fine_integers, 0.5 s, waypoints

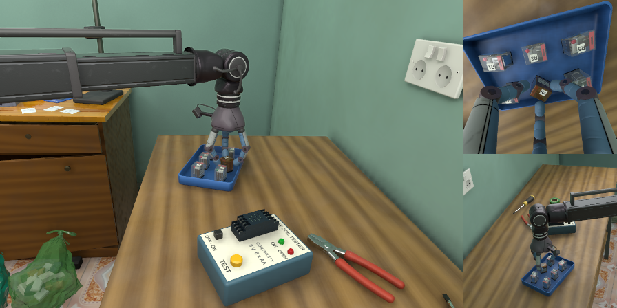R 224 838 45, 0 0 -100, 11 99 0, 40, tips 0 -28 146, 24 14 146, -24 14 146. Camera 769 339 405, -66 62 -42, 67 74 4
22422,83829,4485,1702,31345,43,3957,0,-2776,14621,2408,1388,14647,-2409,1388,14647

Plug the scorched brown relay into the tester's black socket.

22421,83808,4483,1701,31342,43,967,0,-1563,14345,984,503,14187,-977,497,14184
